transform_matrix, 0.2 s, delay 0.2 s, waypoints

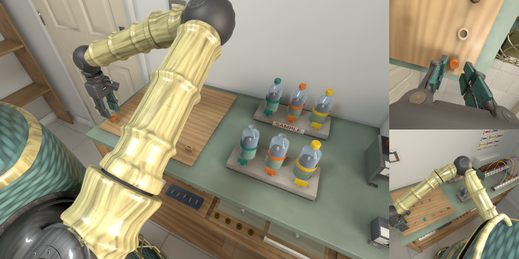R 459 293 69, 1 -1 -100, -99 -13 0, 37. Camera 120 -429 627, 56 45 -70, 59 -81 -5
matrix: 0.134 -0.991 0.005 0.459 -0.991 -0.134 -0.008 0.293 0.009 -0.004 -1.000 0.069; gripper: 0.037

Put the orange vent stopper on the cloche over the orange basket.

matrix: 0.139 -0.990 0.010 0.460 -0.990 -0.139 -0.016 0.292 0.018 -0.007 -1.000 0.041
